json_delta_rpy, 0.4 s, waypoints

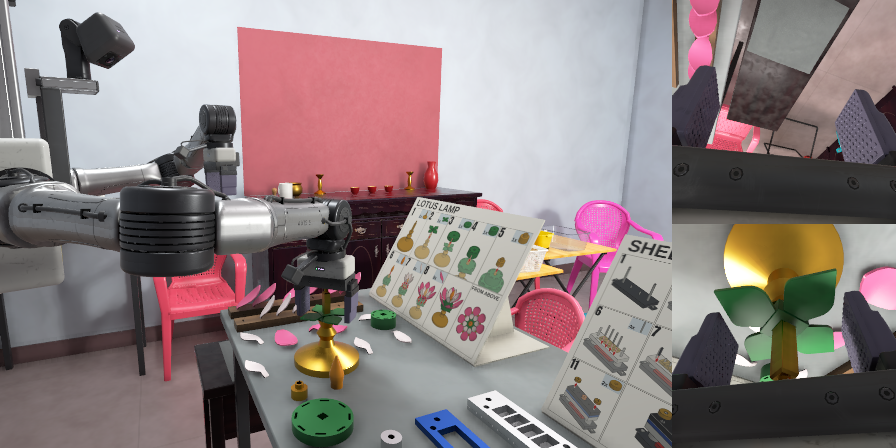R 481 -454 882, 0 0 -100, -55 84 0, 84. L 448 -18 1077, 0 0 -100, 0 100 0, 94. Base. Camera 66 -1083 1178, 56 81 -17, 82 -57 0

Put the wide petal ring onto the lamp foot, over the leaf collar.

{"right": {"position": {"x": -1.9, "y": -2.8, "z": 53.9}, "rotation": {"roll": 0.0, "pitch": -0.1, "yaw": 0.3}}}
